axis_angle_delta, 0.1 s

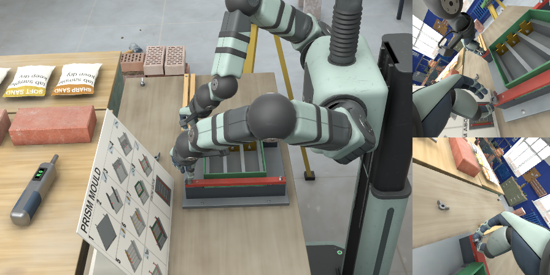R 456 -89 80, 0 0 -100, 55 -83 0, 4, tips 0 30 101, 17 36 101, 10 57 107, -8 34 49. L 453 116 104, 0 -1 -100, -36 93 -1, 22, tips 13 -22 104, 20 -56 105, 5 -56 105, -8 -34 55. Base. Camera 347 1166 1065, 4 -78 -63, -100 -1 -5

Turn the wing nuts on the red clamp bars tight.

right position: -0.4 -0.4 1.5; rotation: -0.04 0.09 0.99 7.5; gripper: 1.4; thumb: 0.4 -0.7 0.1; index: 0.0 1.0 0.1; middle: 0.0 0.6 -0.1; ring: 0.0 0.0 0.2
left position: -0.1 -0.1 0.1; rotation: 0.64 -0.77 0.04 0.2; gripper: 2.2; thumb: 0.0 0.0 0.0; index: 0.0 0.0 0.1; middle: 0.0 0.0 0.0; ring: 0.0 0.0 0.0
base: 0.0 0.0 0.0
